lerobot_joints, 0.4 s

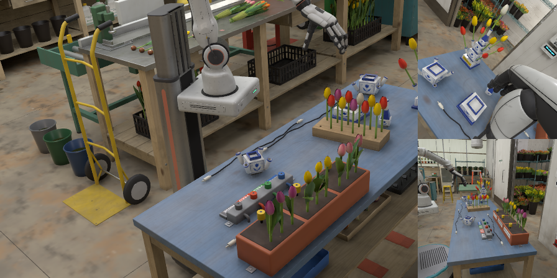R joints -25 -17 127 -35 45 28, 497 161 293, 0 0 -100, 100 0 0, 136, tips 21 -15 175, 30 148 177, 6 149 178, -18 150 173, -40 147 146. Torso joints 517. Base. Camera 1021 -1857 997, -43 77 -47, 89 44 -11
{"j1.pos": -24.6, "j2.pos": -16.8, "j3.pos": 126.6, "j4.pos": -35.4, "j5.pos": 44.6, "j6.pos": 27.5, "grip.pos": 100, "thumb_x.pos": 21.2, "thumb_y.pos": -15.5, "thumb_z.pos": 175.3, "index_x.pos": 29.9, "index_y.pos": 148.5, "index_z.pos": 177.0, "middle_x.pos": 5.6, "middle_y.pos": 149.2, "middle_z.pos": 177.9, "ring_x.pos": -17.8, "ring_y.pos": 149.7, "ring_z.pos": 172.7, "little_x.pos": -39.9, "little_y.pos": 147.0, "little_z.pos": 145.9, "t1.pos": 516.7, "forward.pos": 0.0, "left.pos": 0.0, "turn_left.pos": 0.0}

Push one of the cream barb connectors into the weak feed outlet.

{"j1.pos": -24.6, "j2.pos": -16.9, "j3.pos": 126.6, "j4.pos": -35.3, "j5.pos": 44.5, "j6.pos": 27.5, "grip.pos": 100, "thumb_x.pos": 21.2, "thumb_y.pos": -15.5, "thumb_z.pos": 175.3, "index_x.pos": 29.9, "index_y.pos": 148.4, "index_z.pos": 177.0, "middle_x.pos": 5.6, "middle_y.pos": 149.1, "middle_z.pos": 178.0, "ring_x.pos": -17.8, "ring_y.pos": 149.7, "ring_z.pos": 172.7, "little_x.pos": -39.9, "little_y.pos": 147.0, "little_z.pos": 145.9, "t1.pos": 516.7, "forward.pos": -57.3, "left.pos": -110.2, "turn_left.pos": 0.1}
